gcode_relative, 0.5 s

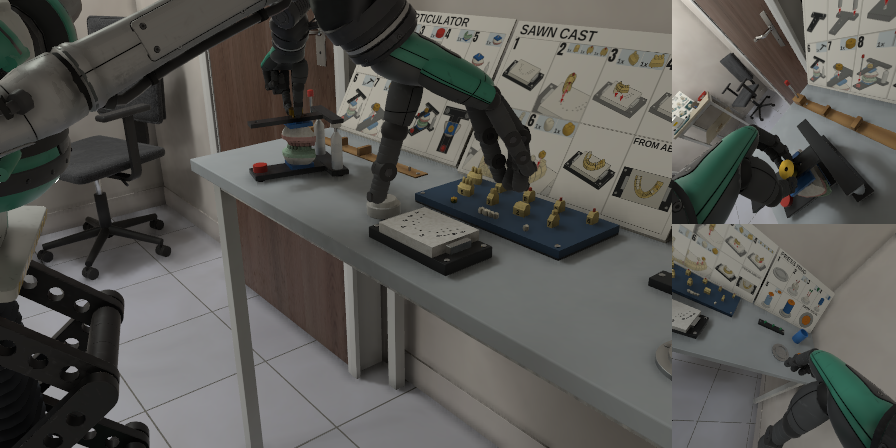R 496 -385 227, 1 0 -100, 100 0 1, 96, tips 15 -12 123, 21 106 124, 4 106 125, -13 107 122, -28 104 102. L 505 349 128, -1 -1 -100, 1 -100 1, 18, tips 16 -29 124, 23 -64 126, 6 -61 126, -10 -43 56, -22 -42 51. Base. Camera 276 -902 428, 21 89 -39, 97 -25 -5

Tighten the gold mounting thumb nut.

T2 G91 G1 X0.0 Y0.7 Z1.1 A-0.4 B-0.2 C-33.8 S3.7
